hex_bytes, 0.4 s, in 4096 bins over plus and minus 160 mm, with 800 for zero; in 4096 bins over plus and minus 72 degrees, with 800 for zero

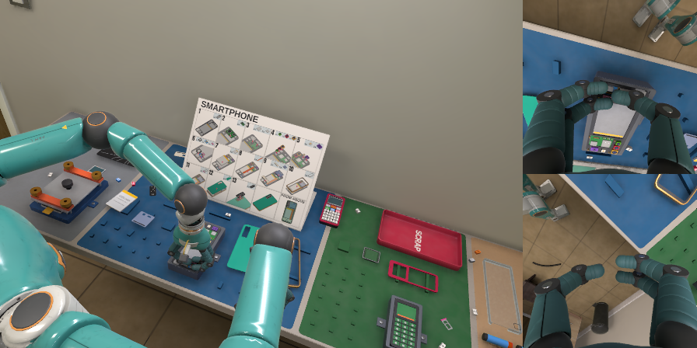R 74 772 447, 1 100 1, 91 -1 41, 14, tips 0 -16 130, 12 15 131, -12 15 130. L -101 849 611, -1 100 -2, -99 -1 17, 1, tips 0 11 130, 12 -11 131, -12 -3 130. Base. Camera 881, 6 65 76, 100 -9 0

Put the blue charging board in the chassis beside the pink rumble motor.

800800800800800800E43800800800800800800800800800800800800800800800E398008298008007EC80180078380C800800800
